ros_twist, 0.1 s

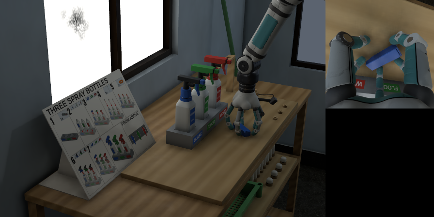R 517 -78 34, 0 0 -100, 64 77 0, 75, tips 0 -46 146, 44 -14 147, 27 37 147, -27 37 147, -43 -14 147. Base. Camera -51 1645 882, 43 -81 -40, -88 -47 1

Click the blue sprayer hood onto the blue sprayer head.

twist: {linear: {x: 0.000, y: 0.000, z: 0.000}, angular: {x: 0.00, y: 0.00, z: 0.00}}
gripper: {position: 0.073}
thumb: {thumb_x: 0.000, thumb_y: 0.011, thumb_z: 0.000}
index: {index_x: -0.019, index_y: 0.000, index_z: 0.000}
middle: {middle_x: -0.011, middle_y: -0.010, middle_z: 0.001}
ring: {ring_x: 0.008, ring_y: -0.018, ring_z: 0.001}
little: {little_x: 0.019, little_y: 0.010, little_z: -0.001}
cmd_vel: {linear: {x: 0.000, y: 0.000}, angular: {z: 0.00}}
